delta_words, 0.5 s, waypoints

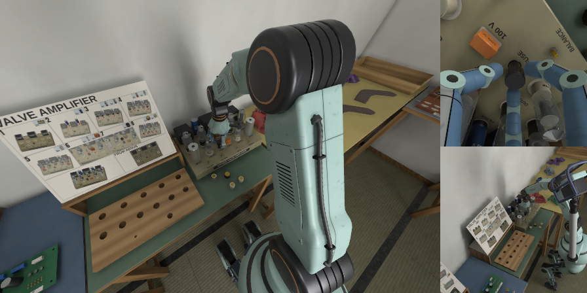R -3 535 478, 0 100 0, -65 0 -76, 30, tips 0 -23 147, 21 10 147, -20 11 147. Base. Camera 629, 0 77 64, 100 0 0

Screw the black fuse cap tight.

R near 1 ccw 13 open 1t500500500i499500500m500500500 B500500500
